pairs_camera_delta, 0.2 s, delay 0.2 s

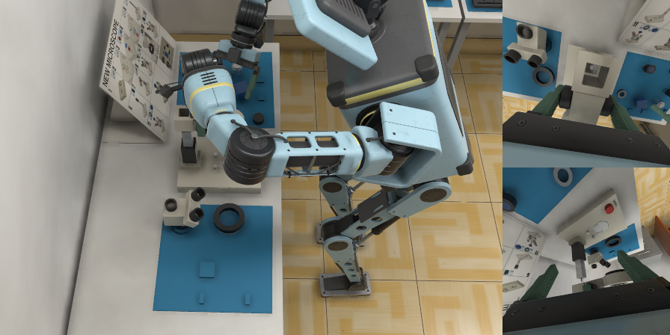R -63 -225 1782, -28 90 32, 90 37 -23, 110. L -129 -129 1686, -1 55 84, 2 -84 55, 80. Base. Camera 1585, 1 -55 -84

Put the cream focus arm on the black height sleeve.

R: position x=+0 y=+0 z=+0 | L: position x=+1 y=+12 z=+18 rotation rx=+0.6 ry=-0.3 rz=-0.4 grip=-10 | base forward=+0 left=+0 turn_left=+0.0
